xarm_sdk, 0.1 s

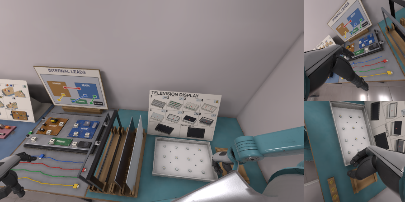R 142 -389 120, -52 -11 -85, 84 11 -53, 22, tips 15 28 125, 24 65 126, 6 65 126. L 375 347 246, 0 0 -100, -100 0 0, 96, tips 15 12 123, 21 -106 124, 4 -106 125. Base. Head -20 45. Camera 97 -28 750, 67 -25 -70, -35 -94 0
right.set_servo_cartesian([142.5, -389.2, 120.2, -147.9, 1.6, 98.8])
right.set_gripper_position(195)
right.move_thumb(14.8, 28.2, 124.5)
right.move_index(23.7, 65.1, 125.7)
right.move_middle(6.2, 65.3, 125.6)
left.set_servo_cartesian([374.9, 347.0, 246.1, -180.0, 0.0, -90.0])
left.set_gripper_position(850)
left.move_thumb(15.1, 11.9, 123.1)
left.move_index(21.2, -105.6, 124.3)
left.move_middle(4.1, -106.2, 125.3)
base.move(0.0, 0.0, 0.0)
head.move(-20.2, 44.8)

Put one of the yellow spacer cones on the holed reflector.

right.set_servo_cartesian([129.3, -400.6, 116.8, -150.6, 1.5, 80.2])
right.move_thumb(14.6, 27.9, 124.8)
right.move_index(23.7, 65.2, 125.7)
left.set_servo_cartesian([374.9, 346.9, 246.3, -180.0, 0.0, -90.0])
base.move(-0.1, 0.0, 0.0)
